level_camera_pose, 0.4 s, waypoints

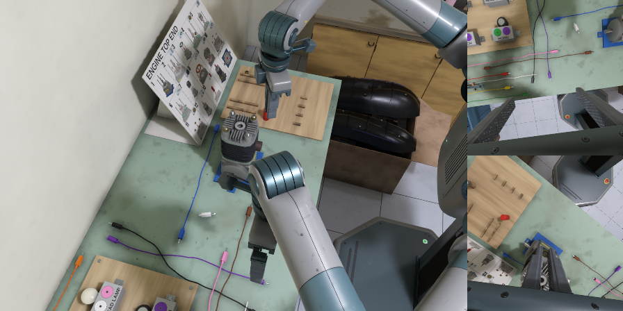R 100 863 754, 1 100 0, 22 0 -98, 12. L 67 823 358, 0 100 0, 28 0 96, 128. Base. Camera 1924, 0 82 58, 100 0 0
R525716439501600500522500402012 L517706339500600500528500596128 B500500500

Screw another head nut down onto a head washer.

R511715425500600500563500422000
